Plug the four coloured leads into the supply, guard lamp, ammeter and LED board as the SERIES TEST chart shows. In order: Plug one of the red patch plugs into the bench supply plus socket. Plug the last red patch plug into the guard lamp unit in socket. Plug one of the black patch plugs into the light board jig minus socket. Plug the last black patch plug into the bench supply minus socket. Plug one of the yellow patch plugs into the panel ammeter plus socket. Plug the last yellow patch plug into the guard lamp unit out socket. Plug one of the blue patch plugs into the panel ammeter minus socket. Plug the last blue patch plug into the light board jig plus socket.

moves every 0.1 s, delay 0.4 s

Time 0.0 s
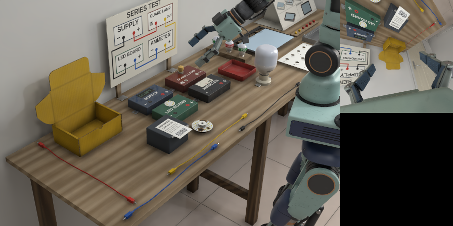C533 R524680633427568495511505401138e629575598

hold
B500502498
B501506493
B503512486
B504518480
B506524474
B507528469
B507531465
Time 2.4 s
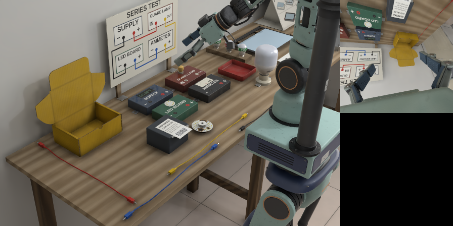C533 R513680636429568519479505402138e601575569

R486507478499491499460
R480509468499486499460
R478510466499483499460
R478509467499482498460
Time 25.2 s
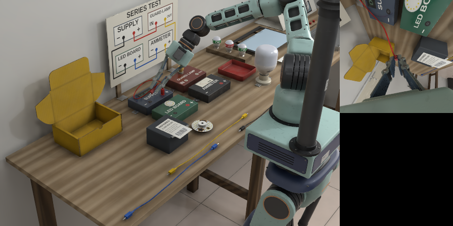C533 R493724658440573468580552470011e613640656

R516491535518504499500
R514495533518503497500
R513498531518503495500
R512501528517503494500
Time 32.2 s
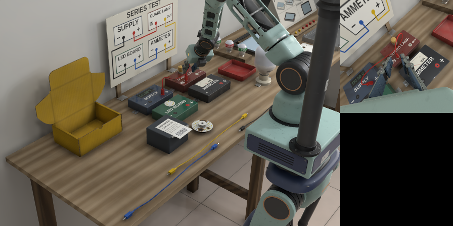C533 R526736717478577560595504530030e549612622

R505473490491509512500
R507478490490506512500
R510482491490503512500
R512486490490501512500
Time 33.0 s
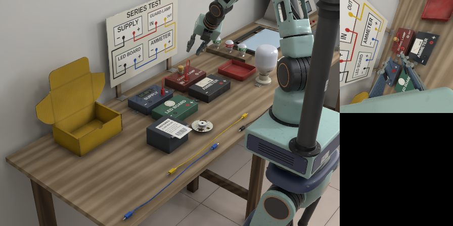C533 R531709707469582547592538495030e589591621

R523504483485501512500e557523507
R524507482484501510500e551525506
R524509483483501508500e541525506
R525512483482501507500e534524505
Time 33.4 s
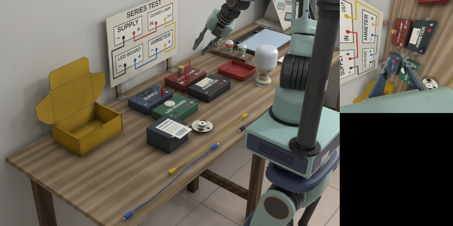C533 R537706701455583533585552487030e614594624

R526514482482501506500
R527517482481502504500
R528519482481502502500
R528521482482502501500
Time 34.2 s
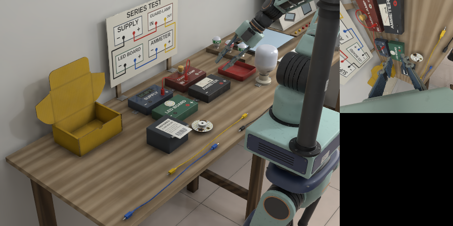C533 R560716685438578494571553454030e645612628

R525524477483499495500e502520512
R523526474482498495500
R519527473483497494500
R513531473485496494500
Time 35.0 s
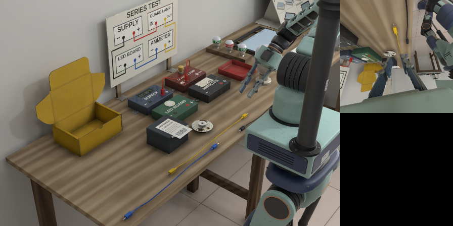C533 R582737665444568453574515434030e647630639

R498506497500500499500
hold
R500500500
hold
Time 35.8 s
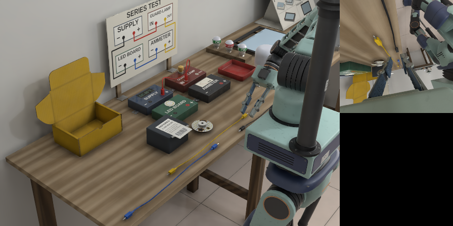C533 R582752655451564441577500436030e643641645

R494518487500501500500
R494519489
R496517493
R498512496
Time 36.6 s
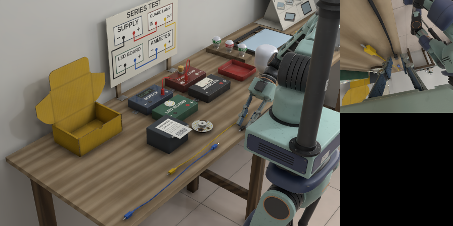C533 R579763648450564441576500435030e643646647

R499504499501500499490
R498504500501501499490
R497504502501501500490
R498504502501501500491
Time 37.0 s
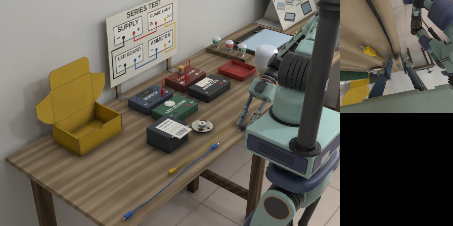C533 R579763648450563441576500436029e643647647

R498504502501500500494
R498503502501500500494
R498503502501501500494
hold
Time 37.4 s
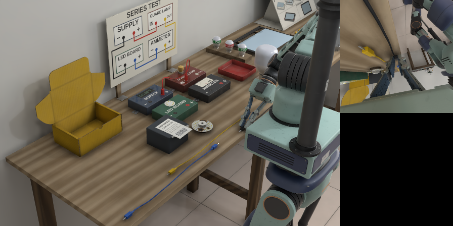C533 R579763647450564441576500435012e643647647

hold
hold
R499496502
R498487501502500500500e504489495
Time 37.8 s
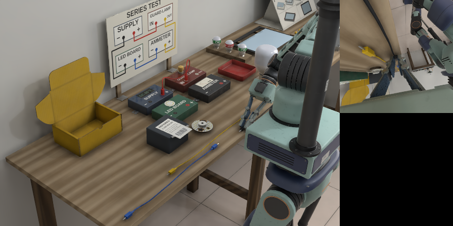C533 R579763647450564441576500435011e643647647

R494475499506498504500
R489468497510496507500
R483466497513495508500
R480468497515495509500
R478470498515494508500
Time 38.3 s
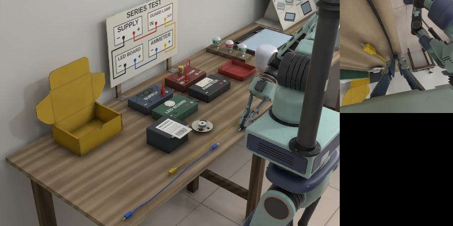C533 R578761648450565442576501435011e644644646

R476473499515494507500e506478484
R473477501516495506500
R472479504517496506500
R469482507517497505500
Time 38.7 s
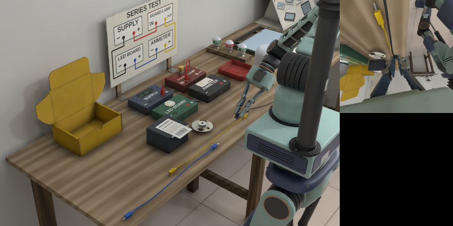C533 R572747647446569452579521443011e648631639

R468486508516497505500
R468489508517496505500
R468489508518496505500
R469490506517496504500
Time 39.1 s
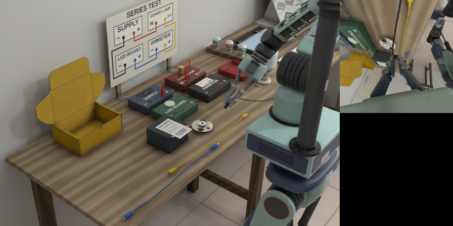C533 R560736647444575466581541458011e648621633

R470491505517496504500
R469493506517496503500
R468494507517496501500
R467496508518496500500
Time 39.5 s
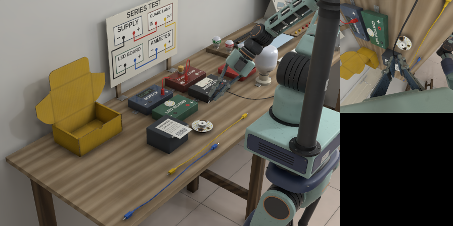C533 R546730651440578483579556475011e643615632

R469498507518496499500
R472500506518497497500
R475502505517497496500
R479503504517497494500
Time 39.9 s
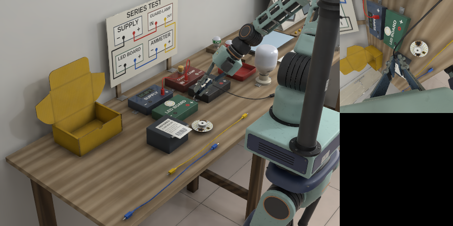C533 R532727654438578499578562496011e633609633

R483504504517497493500
R487505502516497493500
R491507501516497492500
R494508500516497490500
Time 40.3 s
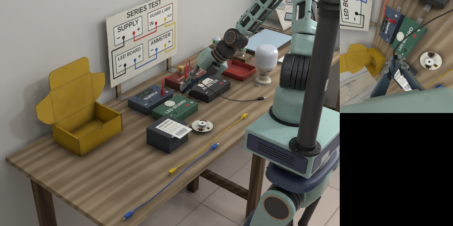C533 R519727657440578517580557517011e610600632

R495509499515497489500
R497510498514497488500
R499512497513497487500
R499515497511497487500
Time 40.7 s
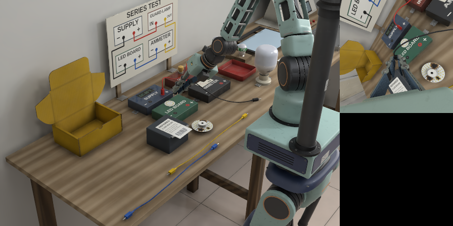C533 R513729658447578533584542534011e585594624

R500518497509498488500
R500518498507498490500
R501517498504498493500
R501512499
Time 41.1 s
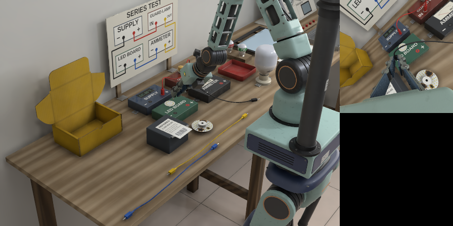C533 R511733657458577548587519545011e564595614

R500507499
hold
hold
R500500500
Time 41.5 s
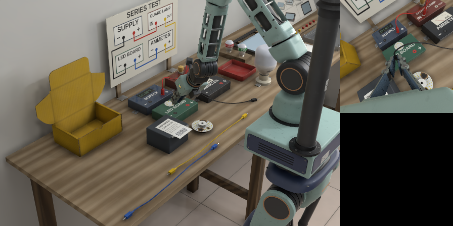C533 R511740657468577555587500549011e551601609

hold
hold
R500503500
R500506500500500501500
R501508500
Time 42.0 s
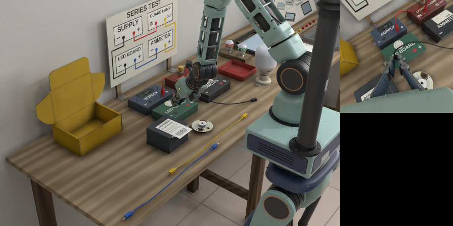C533 R511742657469577555587500549011e549602610

R501509501500500501500
R501509501
R500509500
R500506500
R500504500
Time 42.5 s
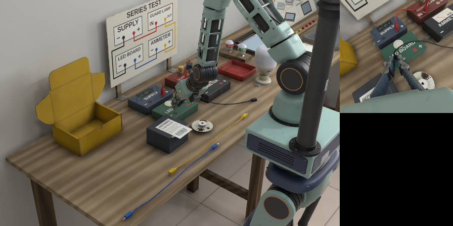C533 R511744657468577555587501549011e549604612

R500503501500500500500
hold
hold
R500505500
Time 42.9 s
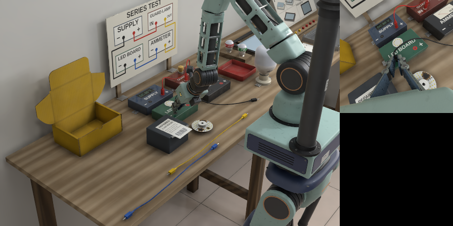C533 R512748657467577555587501549011e547607614

R500509500
R499511500
R500511501
R500512501
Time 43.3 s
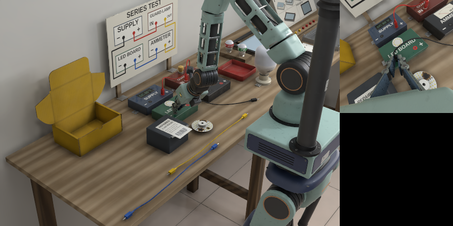C533 R512748657467577555587501549011e547608615

R499512501
hold
hold
R500506501
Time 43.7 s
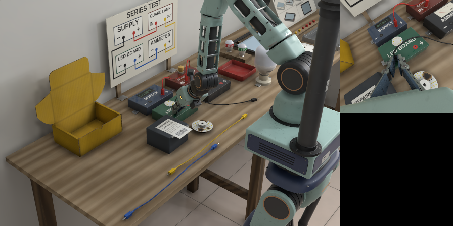C533 R512751657467576556587501549011e545610616

R500502501
R500500501
R500499501
hold
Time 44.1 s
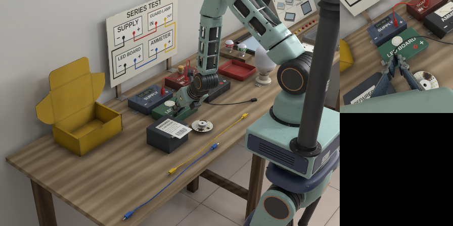C533 R512751657467576556587501549011e545611616

hold
R500499500500500500519
hold
hold
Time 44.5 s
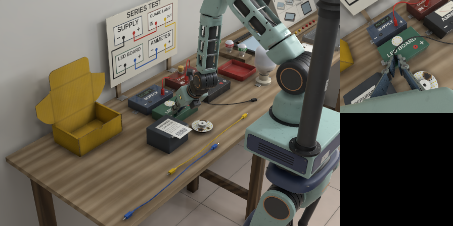C533 R512751657468577555587501549011e545610616

hold
hold
hold
R501497499
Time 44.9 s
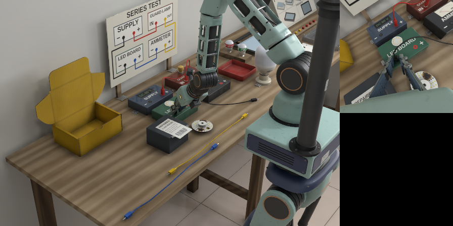C533 R512750657468577555587501549028e545609616

R502490496
R505479492500499499500
R508467490501497498500
R506462495502493496500
R502465504503488494500
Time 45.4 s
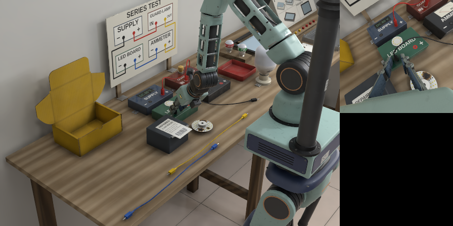C533 R512749656467577555587501549030e546609615

R498473514503485493500
R496479520503484493500
R495483523504483493500
R495487524504484493500
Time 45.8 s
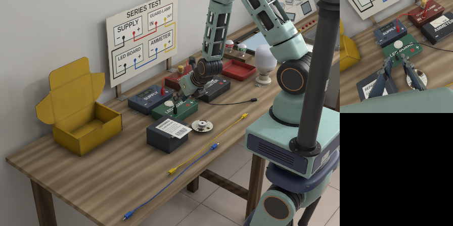C533 R514735654466577554583496556030e553597607

R496487527504484493500
R498488527505485493500
R501489528506485492500
R503489527507487490500
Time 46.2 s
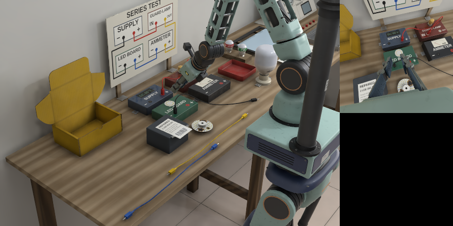C533 R513726662462578549565485574030e562590604

R508489526508489488500
R514489524508492487500
R521490522509495486500
R526491519509498484500
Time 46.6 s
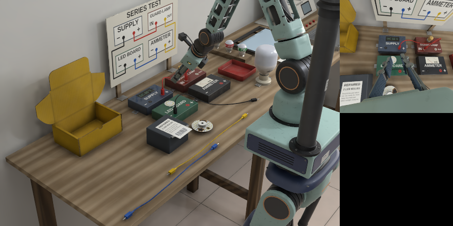C533 R512721675461580546544472585030e568589607

R530492517508499483500
R533493516506498483500
R536495515505498483500
R536497513504497483500
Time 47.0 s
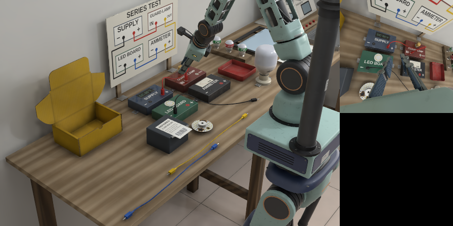C533 R520716685472581552526454585030e565589603

R535499511502496482500
R534501510501496482500
R533504509500496482500
R529507508499496483500
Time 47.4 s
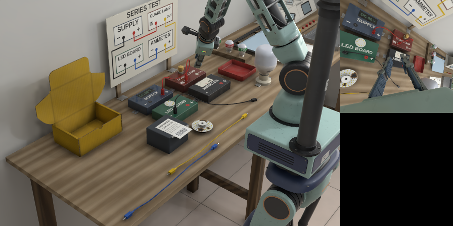C533 R535713691491581559509442581030e555590594

R527510506497496483500
R525513504496497482500
R522515502495497483500
R521518501494497483500
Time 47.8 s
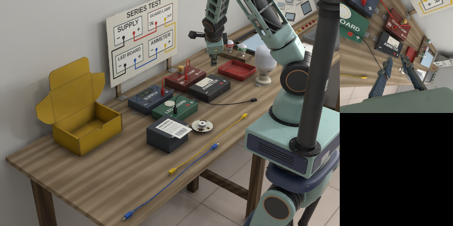C533 R549714695509580559488442581030e549594593

R521520500494499484500
R521522497493500483500
R519523495493501483500
R520524494493503484500
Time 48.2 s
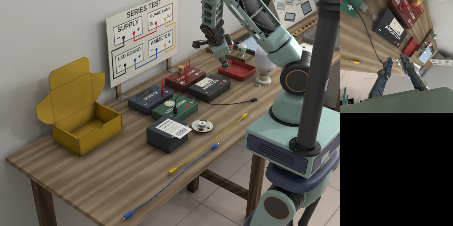C533 R560720697527580554469454583030e541602596

R521525494493504484500e481538513
R522527494492505484500e483541515
R522529494492505486500
R522533496492505488500
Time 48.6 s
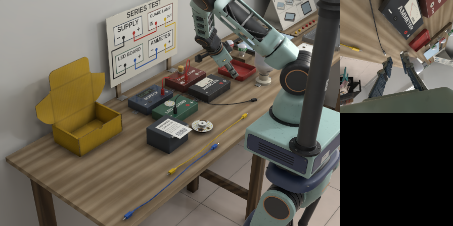C533 R569730696547576545460472587030e532614600

R520531498494504491500
R514525500496502495500
R507515501
R503507501499500500500
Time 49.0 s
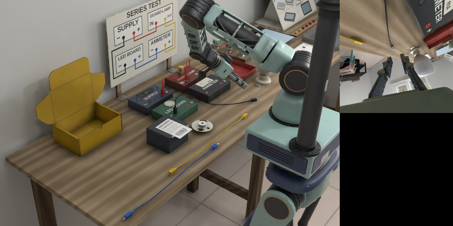C533 R579742693567567532463492593030e526631607

R501502501
hold
hold
hold
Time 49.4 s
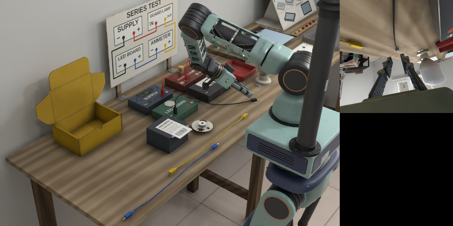C533 R584752693572564527466499594030e525643615

R504504504
R509509507
R513514510
R513516510
R510517507
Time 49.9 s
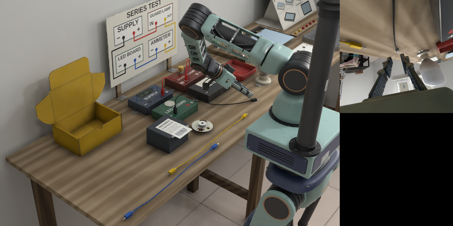C533 R584752693572564527466500594030e525643615

R507517504
R503512502
R501506500
R501504500
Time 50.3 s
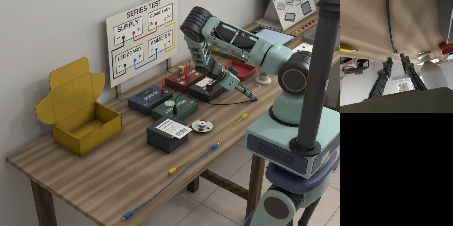C533 R589758697572564526466500594030e527648620

R501504500499499501490
R501504500499499501490
R501504500500500500490
R501504498499501500480
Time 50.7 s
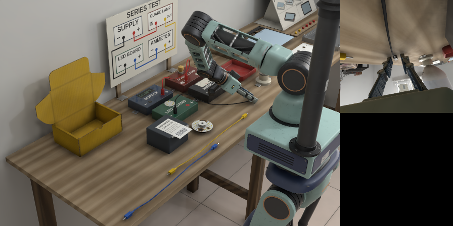C533 R591762698572564527466499594030e527652622

hold
hold
hold
hold
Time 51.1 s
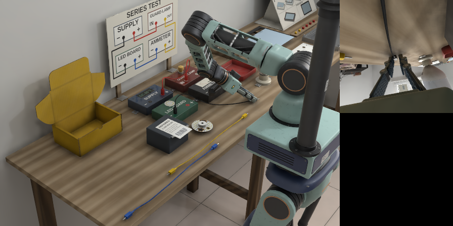C533 R591762699572564527465499594019e527652622

hold
hold
R500496497
R499487497500500501500
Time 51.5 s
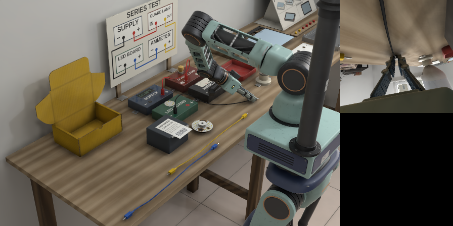C533 R591762699572564527465500594011e528652622

R494472499505500504500
R487464498509501508500
R480463497511502512500
R476468496511502513500e499462474
